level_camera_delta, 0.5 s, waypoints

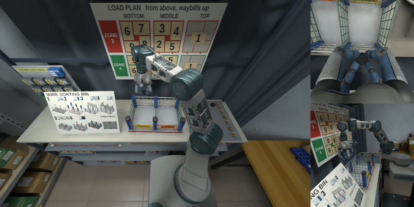R -74 485 524, 0 100 3, -72 -2 69, 28, tips 0 -23 157, 23 0 157, 0 23 157, -24 0 157. Base. Camera 1553, 0 76 65, 100 0 0

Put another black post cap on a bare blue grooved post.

R411527522501500500485t500510495i484501492m500482491r518501491 B500500500
